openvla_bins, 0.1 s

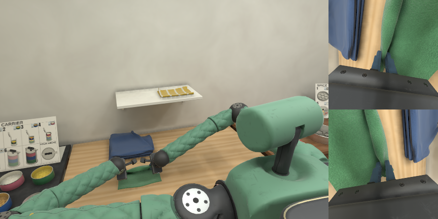R -79 351 1237, -31 44 84, -21 -89 40, 13. L -235 372 1202, 3 42 90, 21 88 -42, 13. Base. Camera 850, -2 -91 -41

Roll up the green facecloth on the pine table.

128 128 127 137 127 130 29 128 128 127 139 127 130 29 128 128 128
